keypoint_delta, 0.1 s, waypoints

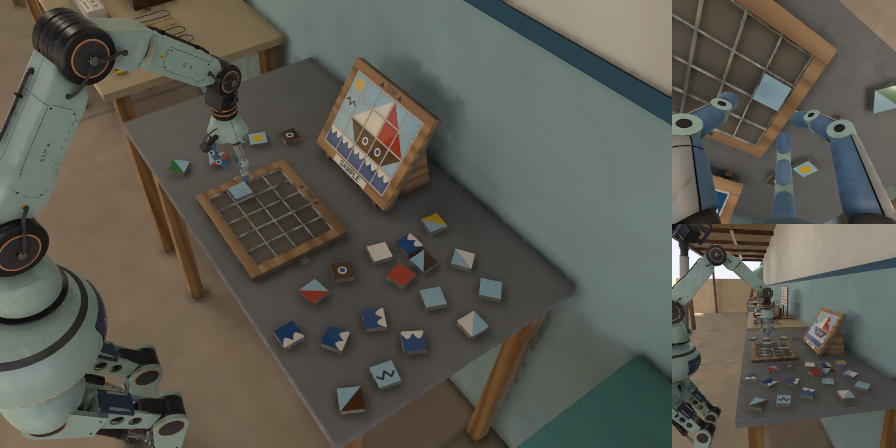R -251 972 1088, 0 100 0, -56 0 83, 50, tips 0 -64 147, 15 9 146, -15 9 147. Base. Camera 1074, 1 74 67, 100 -1 0

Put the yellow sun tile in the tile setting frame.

R501500501498500498498500498t500499499m500500499 B506499505
